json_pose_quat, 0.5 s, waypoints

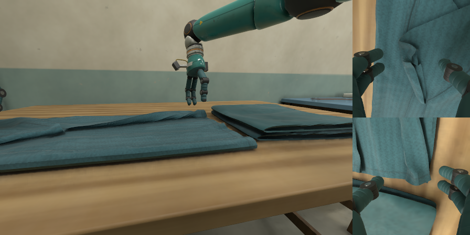R 610 -75 67, -24 -5 -97, 94 25 -24, 79, tips 0 -49 145, 12 47 147, -12 47 147. L 384 373 68, -24 -4 -97, 91 33 -24, 80, tips 0 49 146, 12 -48 146, -12 -48 147. Base. Head 0 15. Camera 181 0 115, 97 0 -26, 0 -100 0
{"right": {"position": [0.610, -0.075, 0.067], "rotation": [0.081, -0.604, -0.787, 0.093], "gripper": 0.079, "thumb": [0.000, -0.049, 0.145], "index": [0.012, 0.047, 0.147], "middle": [-0.012, 0.047, 0.147]}, "left": {"position": [0.384, 0.373, 0.068], "rotation": [0.088, -0.571, -0.812, 0.085], "gripper": 0.080, "thumb": [0.000, 0.049, 0.146], "index": [0.012, -0.048, 0.146], "middle": [-0.012, -0.048, 0.147]}, "base": [0.000, 0.000, 0.000], "head": [-0.002, 0.260]}

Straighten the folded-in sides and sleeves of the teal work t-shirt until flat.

{"right": {"position": [0.609, -0.075, 0.069], "rotation": [0.087, -0.602, -0.787, 0.100], "gripper": 0.080, "index": [0.012, 0.048, 0.146], "middle": [-0.012, 0.048, 0.146]}, "left": {"rotation": [0.095, -0.567, -0.814, 0.090], "gripper": 0.079, "thumb": [0.000, 0.049, 0.145], "middle": [-0.012, -0.048, 0.146]}, "head": [-0.005, 0.260]}
